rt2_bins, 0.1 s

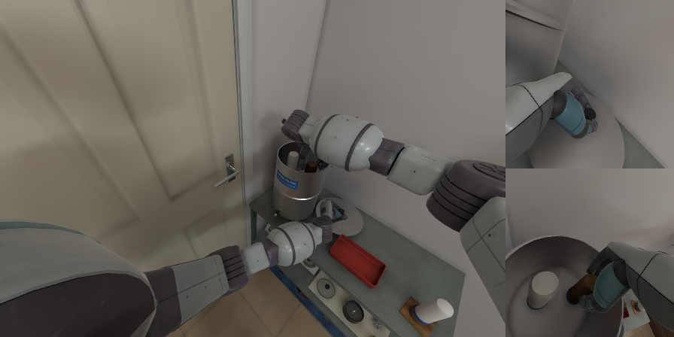R 775 51 319, 1 0 -100, 63 -78 1, 55, tips 21 20 153, 30 96 154, 5 96 154. L 809 -150 42, 52 -67 -54, -79 -61 -1, 11, tips 22 -36 153, 23 -80 154, 9 -56 78. Base. Camera 103 34 855, 68 30 -67, 41 -91 0

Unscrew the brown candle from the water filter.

0 128 128 128 128 128 128 152 128 130 128 128 126 128 128 126 128 128 128 128 128 128 128 255 128 128 128 128 128 128 128 128 128 128 128 128
